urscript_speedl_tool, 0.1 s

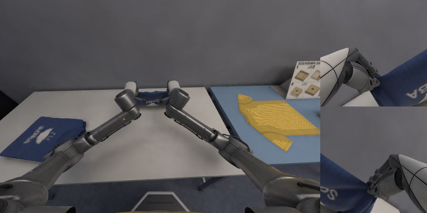R 62 468 586, -4 85 53, -6 -53 85, 0, tips 17 41 135, 26 55 136, 6 59 137, -11 52 132. L -160 468 578, -4 85 53, 6 53 -84, 0, tips 17 -43 134, 26 -58 136, 8 -60 136, -12 -52 132. Base. Head 0 46. Camera 646, 0 72 69, 100 0 0

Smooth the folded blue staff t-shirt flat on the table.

speedl(in_tool([-0.005, -0.135, 0.028, 0.16, -0.03, -0.02]), a=5) # right
rq_move(255) # right
set_thumb([0.000, 0.000, 0.000]) # right
set_index([0.000, 0.000, 0.000]) # right
set_middle([0.000, 0.000, 0.000]) # right
set_ring([0.000, 0.000, 0.000]) # right
speedl(in_tool([-0.002, 0.136, 0.021, -0.16, -0.01, 0.00]), a=5) # left
rq_move(255) # left
set_thumb([0.000, 0.000, 0.000]) # left
set_index([0.000, 0.000, 0.000]) # left
set_middle([0.000, 0.000, 0.000]) # left
set_ring([0.000, 0.000, 0.000]) # left
set_base([0.000, 0.000, 0.00])
set_head([0.00, 0.00])
